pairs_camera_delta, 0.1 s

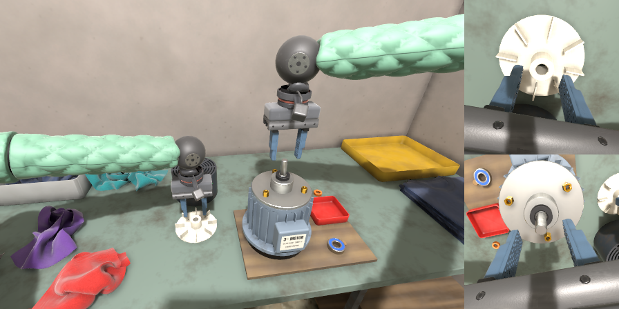R 129 -3 545, 0 87 50, -99 7 -12, 52. L -114 175 694, 0 86 50, -99 7 -12, 46. Camera 565, 0 -86 -50

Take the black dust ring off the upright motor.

R: position x=+1 y=+33 z=+20 | L: position x=+0 y=+0 z=+0
